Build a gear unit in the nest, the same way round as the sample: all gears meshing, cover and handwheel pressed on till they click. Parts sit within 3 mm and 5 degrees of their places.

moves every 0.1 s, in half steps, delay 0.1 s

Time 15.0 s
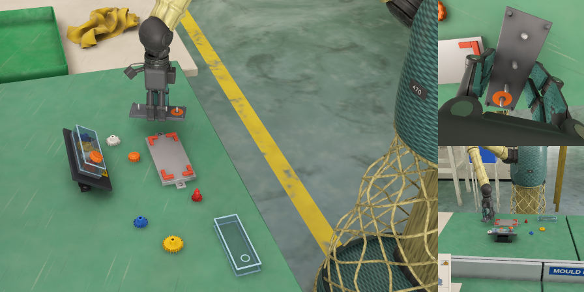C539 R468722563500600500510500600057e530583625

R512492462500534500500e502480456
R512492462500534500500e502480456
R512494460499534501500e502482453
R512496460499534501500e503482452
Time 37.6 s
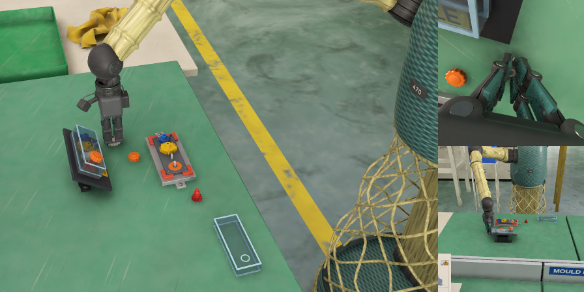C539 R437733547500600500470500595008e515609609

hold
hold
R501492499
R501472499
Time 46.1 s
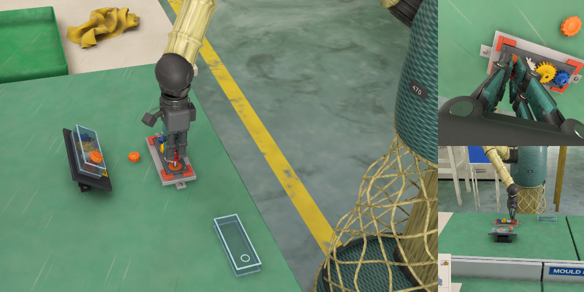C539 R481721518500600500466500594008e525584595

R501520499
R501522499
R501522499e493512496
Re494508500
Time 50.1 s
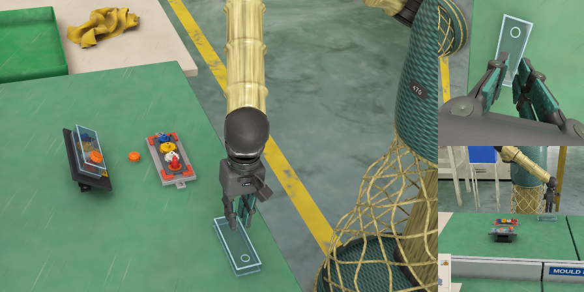C539 R517713455500600500405500470018e524595558

hold
R501498499
hold
R500502500500500500540
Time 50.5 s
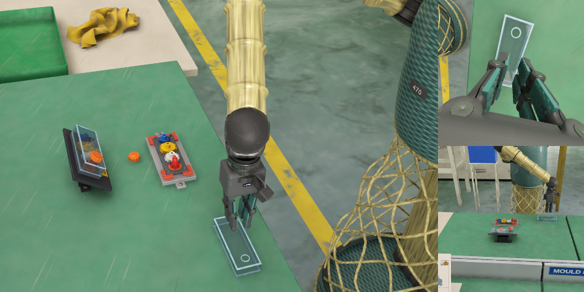C539 R518713455500600500405500470018e524596558

R501518501500500500540
R503536503500500500540
R504548504500498500540e490526494
R504554504499498501518e490530494
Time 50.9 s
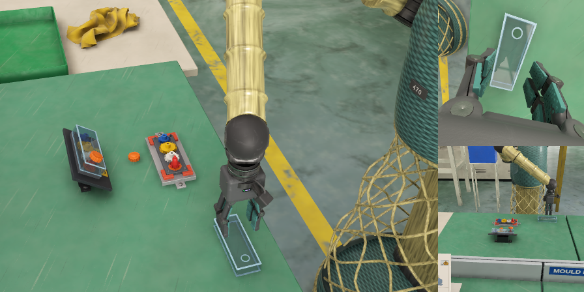C539 R518718455500600500405500469065e524597557

R504558504
R501554501500498500500
R500546500
R500538500
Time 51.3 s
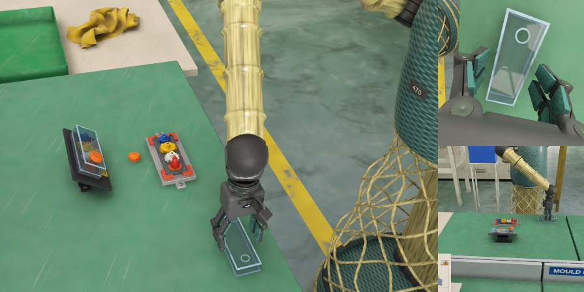C539 R518730456500600500405500468074e522604554

R500520500
R503506500
hold
hold
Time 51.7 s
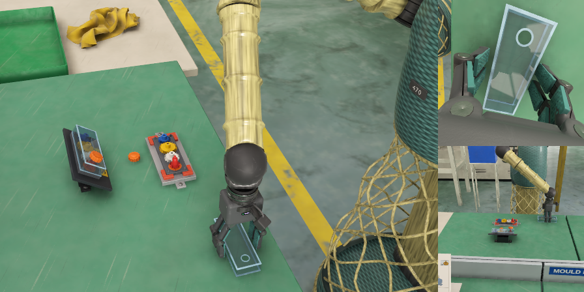C539 R519734456500600500405500468074e521606552

R500500500500500500465
hold
hold
hold
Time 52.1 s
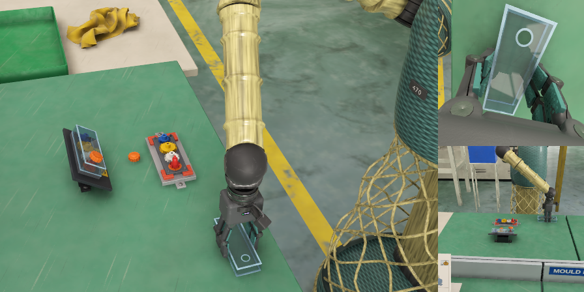C539 R518734456500600500405500468057e522606552

R500496500
R500478500e498492511
R499456501e501480520
R492442515e502470531
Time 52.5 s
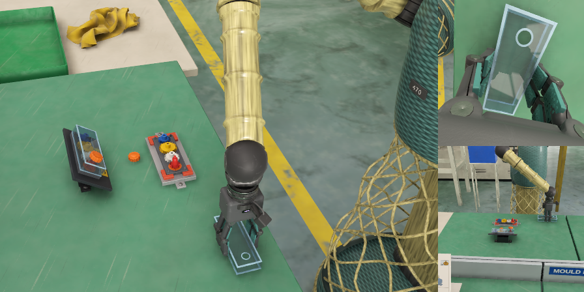C539 R518731456500600500405500468057e521606553

R482438532
R468442557
R458452578e494470585
R450462589e491480594
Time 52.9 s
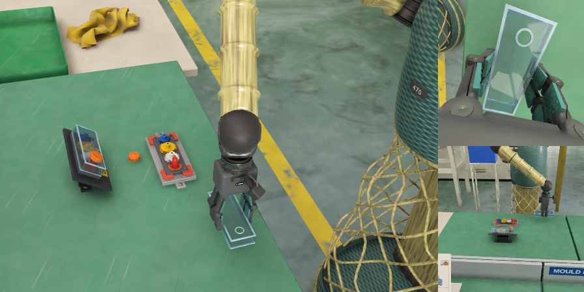C539 R514718465500600500405500468057e522598563

R447472592e493484593
R449480594e495488590
R449484594e498492587
R449486594e499498588
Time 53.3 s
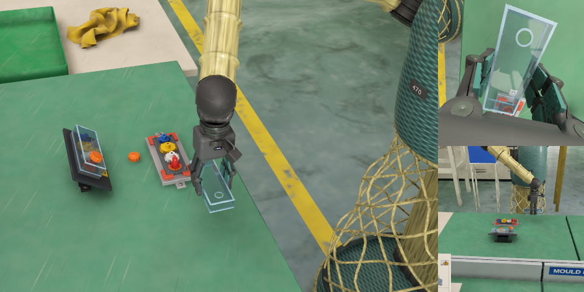C539 R502713485500600500405500468057e520594584

R447492595e501502586
R447496595e503504583
R446498594e505506582
R449502594e506510578
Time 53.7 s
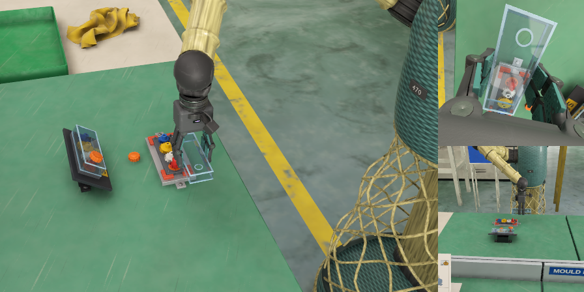C539 R491711506500600499405500468057e520594603

R450508592e507512573
R453516586501502501500e505518563
R459520573e503520551
R472524550
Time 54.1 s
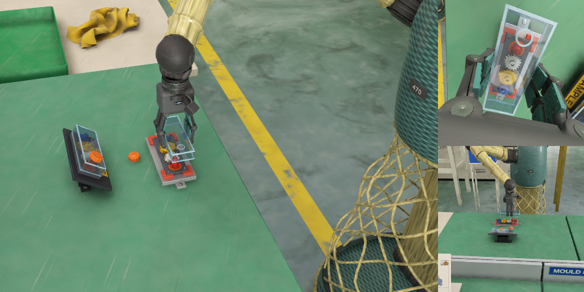C539 R480714525500600499405500468057e521598620

R486524525
R496514507
hold
hold
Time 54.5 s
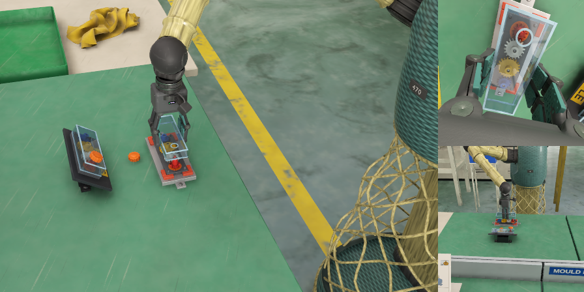C539 R477718530500600500405500469057e521600624

hold
hold
R501514499
R501528499
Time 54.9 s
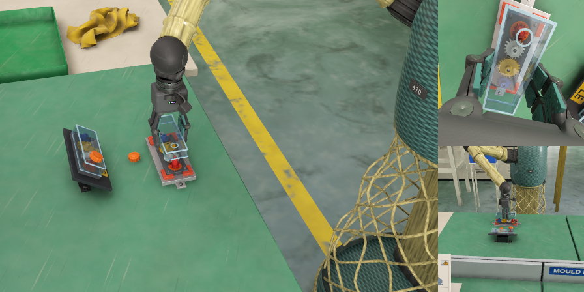C539 R477718530500600500405500469057e521600624

R501532499
R500528497
R501524499
R501518499e494516500
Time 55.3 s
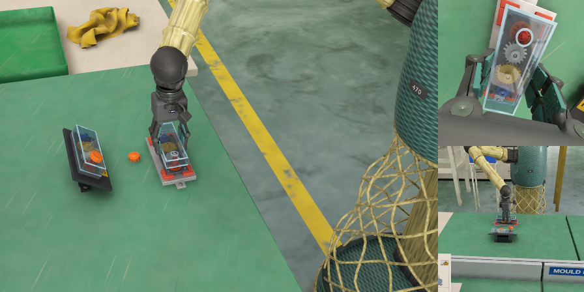C539 R477725530500600500405500469057e520603622

R501514499e496514502
R500516500
R500518500
R501518499
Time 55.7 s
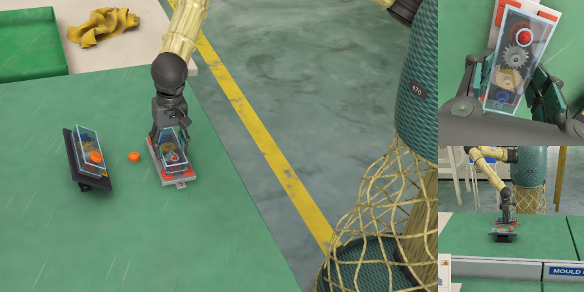C539 R477728530500600500405500469057e519605621

R500524500
R501530501
hold
hold
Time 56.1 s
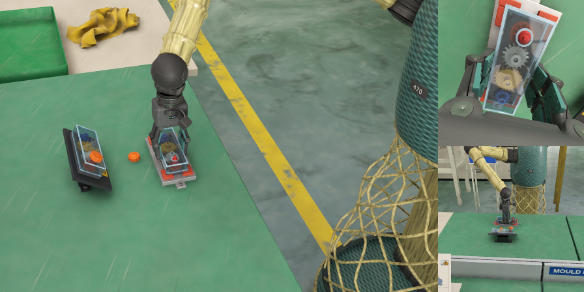C539 R477728530500600500405500469057e518606621

R500518500
R500506500
R500500500
R500494500
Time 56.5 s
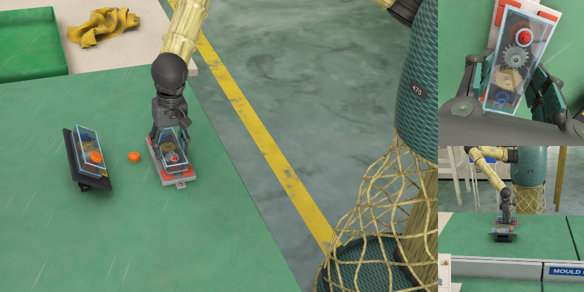C539 R477728530500600500405500469057e519605621

R501492499
hold
hold
hold
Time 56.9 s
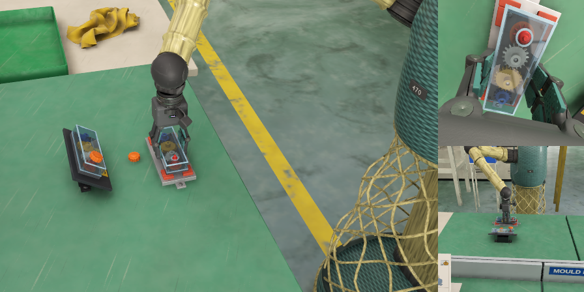C539 R477728530500600500405500469057e519604621

R500502500
R500506500
hold
hold
hold
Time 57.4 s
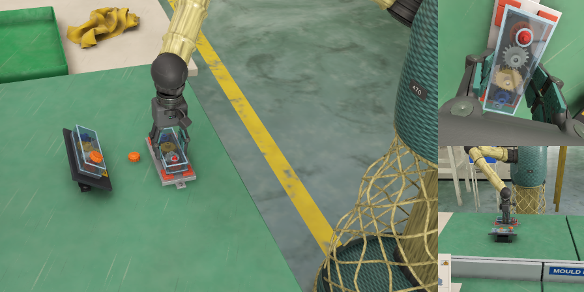C539 R477728530500600500405500469057e519605621

hold
R503502500
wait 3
R500502500501498499514
hold
R501502499500500500500
R501500499
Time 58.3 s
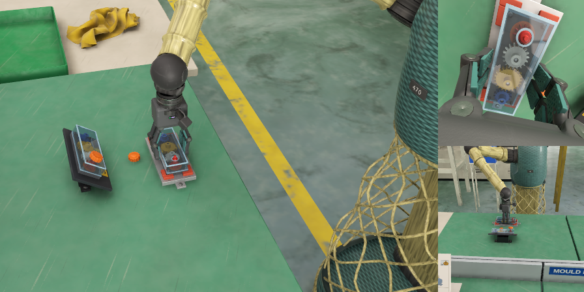C539 R477729530500600500405500468071e519605621

R500484500e502498507
R500458500e508486515
R490446499500498500500e509482511
R470452500500496500500e506490505
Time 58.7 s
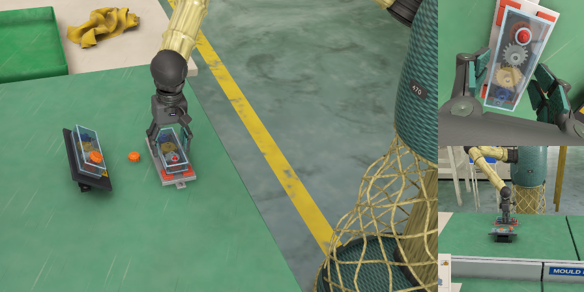C539 R477725530500600500405500468071e519604623

R446470500500494500500e497506495
R424488502501492499500e488520484
R418504502501492499500e483530477
R426518501500494500500e482534476
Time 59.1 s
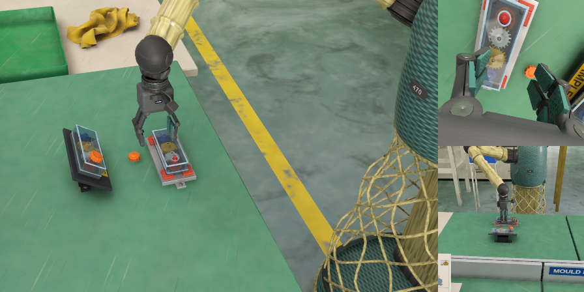C539 R466718530500600500407500464071e519604622

R448526499499494501500e486528480
R470526500500496503500e489522485
R487520499
hold
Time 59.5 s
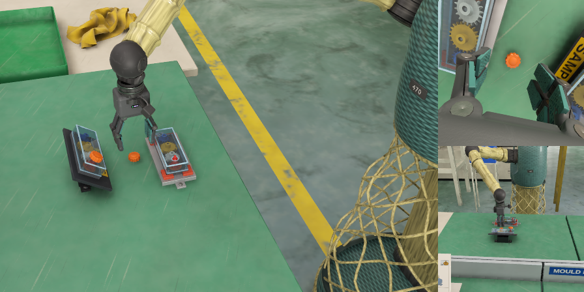C539 R454722531501600500408501460071e516611617

hold
hold
R500500500
R500504500500498500476
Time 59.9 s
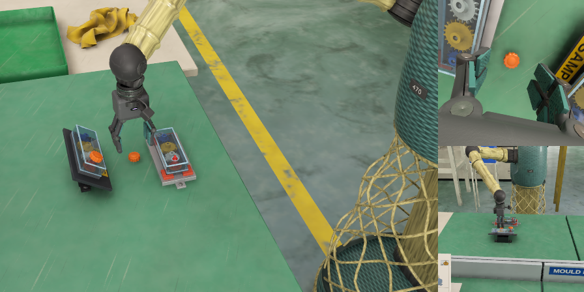C539 R454723531500600500408500460071e516611617

R501522499500494500500
R503542497500492500500
R501552499500494500500
R501546499500496500500e491530495
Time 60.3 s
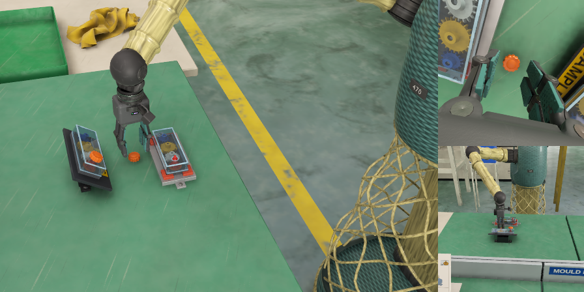C539 R454728530500600500410500457047e515614616

R501526499e494520498
hold
hold
hold
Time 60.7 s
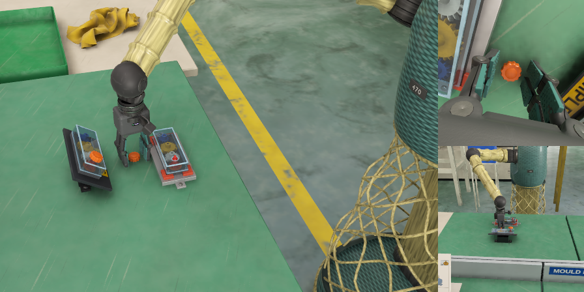C539 R454735530500600500411500455047e513618615

hold
hold
R500500500500500500465
hold
hold
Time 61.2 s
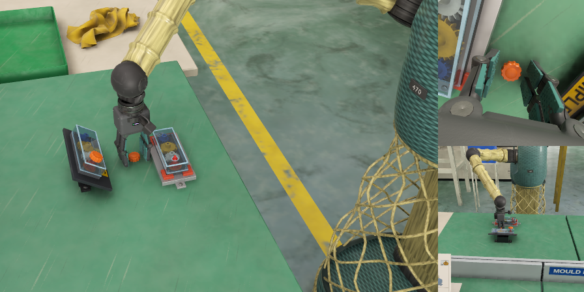C539 R454735530500600500411500455047e513618615

hold
hold
hold
R500488500
R500468500
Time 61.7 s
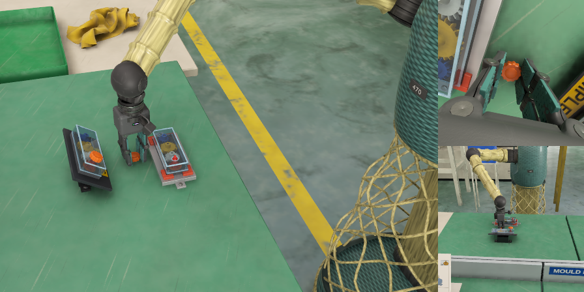C539 R454735530500600500411500455027e513618615

R505448497500502500500
R514436494500504500500
R529432486500508500500e515460513
R551436476500508500500e516458509
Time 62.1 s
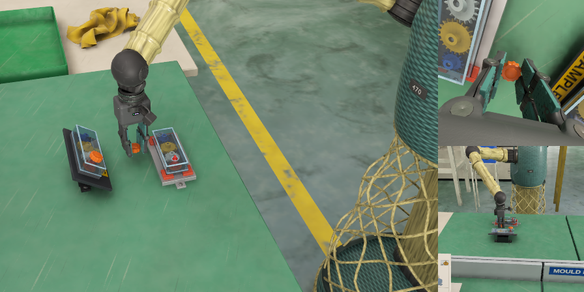C539 R455725530500600500410500456027e515611616

R572450468500508500500e516456501
R584468460501510499500e514458491
R583488458501510499500e507470483
R576508463501508499500
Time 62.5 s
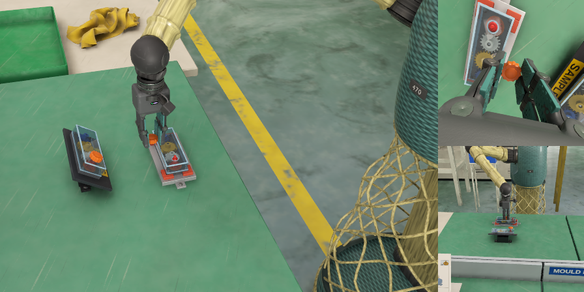C539 R469714524499600500407499463027e519602617

R557522473499506499500
R533528484499504499500
R514522494
R504512498
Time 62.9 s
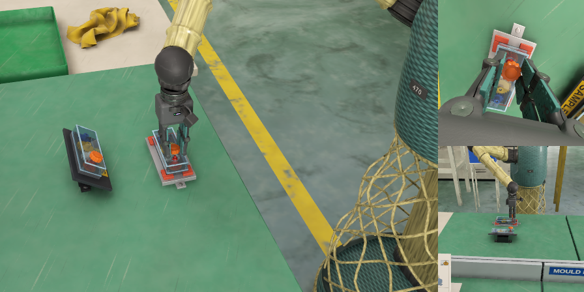C539 R481718518500600500405500467027e519599613

hold
hold
hold
hold
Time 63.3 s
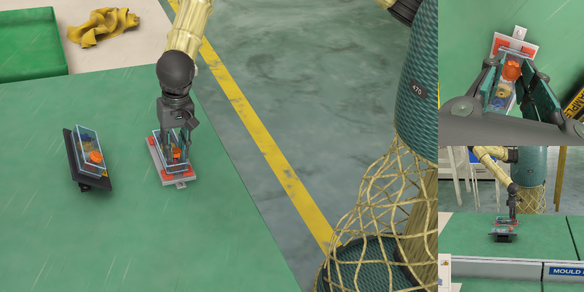C539 R482719517500600500405500468027e519600613

R500504500500502500500
R499508501
R499514501
R499516499
R501516499
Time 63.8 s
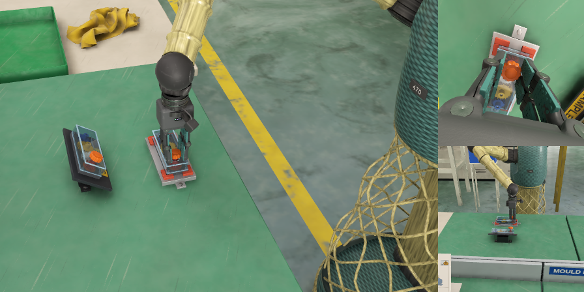C539 R481721518500600500405500468027e519601612

R501516499
R500520500e494516500
R500524500
R500524500
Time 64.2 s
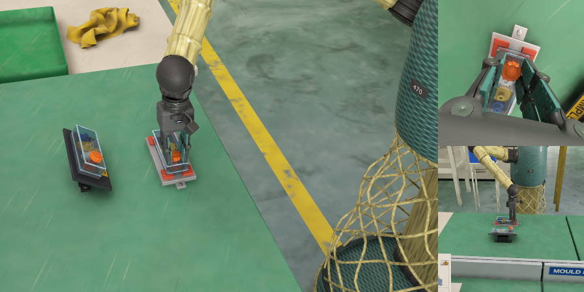C539 R482722518500600500405500468027e518602612

R500522500
R500514500
R500506500
R500500500
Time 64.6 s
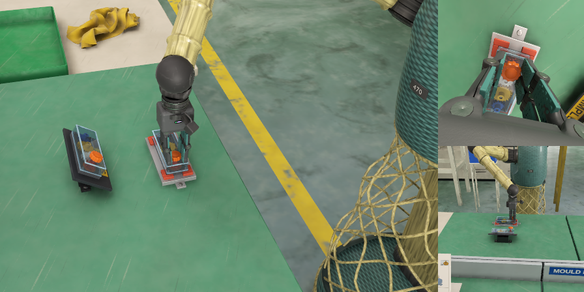C539 R481722518500600500405500468027e518602612

R500494500
hold
hold
hold
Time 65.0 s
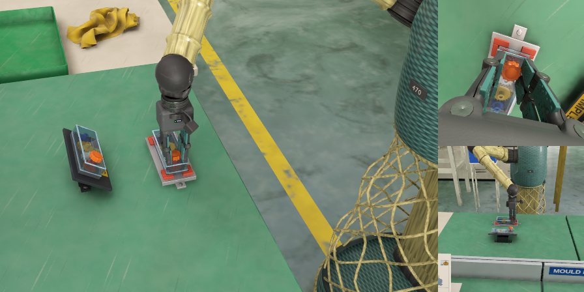C539 R481722518500600500405500468027e518601612

hold
R500502500
R500506500
R501506499
hold
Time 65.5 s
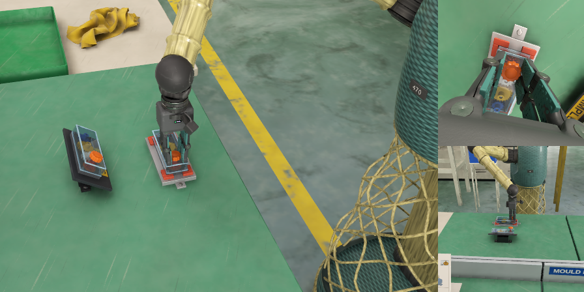C539 R481722518500600500405500468027e518601612

hold
R500502500500500500533
hold
hold
R501500499
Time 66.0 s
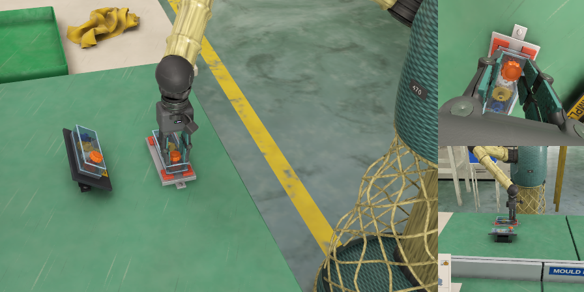C539 R481723518500600500405500468046e518602612

hold
hold
R500488500
R500468500
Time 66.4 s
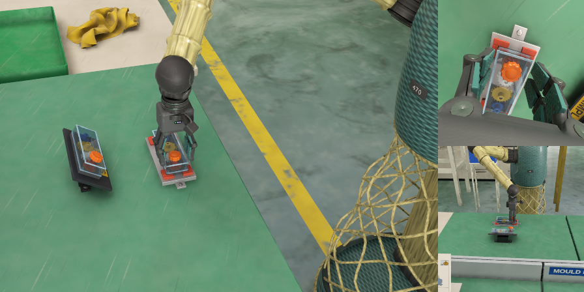C539 R481723518500600500405500468061e518602612

R507446501e512476516
R517430502e517470523
R530424505e523460528
R548424506e529454531
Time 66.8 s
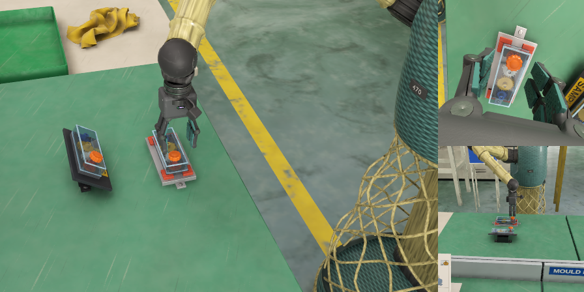C539 R484710518500600500405500468061e521596615

R553434507e529458528
R540448506e522468520
R521468503e513482512
R510488501
